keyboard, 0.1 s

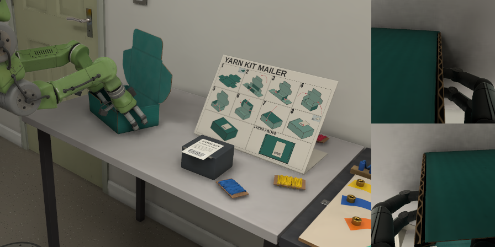R -146 619 1413, 39 86 32, -57 -5 82, 38, tips 18 -19 131, 18 35 135, -18 24 132, -18 -27 131. L -277 628 1608, 42 88 24, -57 5 82, 7, tips 18 13 128, 18 -10 129, -18 -11 130, -18 11 129. Base. Camera 642, 2 40 92, 100 -5 0

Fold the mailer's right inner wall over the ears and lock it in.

R> z5 middle 0 1 0 ring 0 4 0 L> x3
